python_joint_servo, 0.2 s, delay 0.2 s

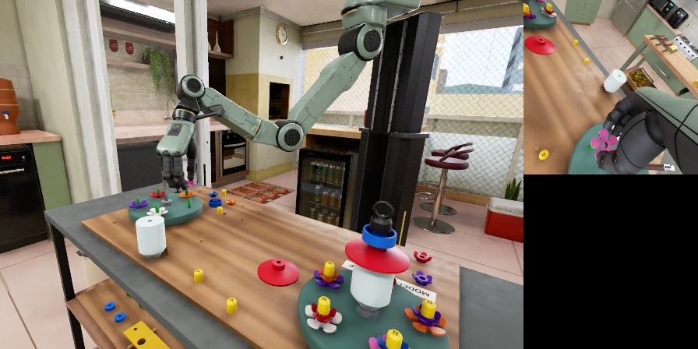R joints 0 35 85 22 -103 -46, 689 79 129, -11 -15 -98, 57 80 -18, 35, tips 18 28 149, 31 82 150, 8 82 150, -13 51 69. Torso joints 715. Base. Camera 725 826 345, -33 -91 -26, -94 33 3
arm.servo_j([-0.006, 0.610, 1.486, 0.380, -1.794, -0.800])
arm.gripper.move(0.035)
arm.move_thumb(0.018, 0.028, 0.149)
arm.move_index(0.031, 0.082, 0.150)
arm.move_middle(0.008, 0.082, 0.150)
arm.move_ring(-0.013, 0.051, 0.069)
torso.move(0.715)
base.move(0.000, 0.000, 0.000)

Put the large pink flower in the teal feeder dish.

arm.servo_j([-0.009, 0.600, 1.480, 0.377, -1.775, -0.804])
arm.gripper.move(0.020)
arm.move_thumb(0.019, 0.035, 0.147)
arm.move_index(0.030, 0.080, 0.150)
arm.move_middle(0.008, 0.079, 0.149)
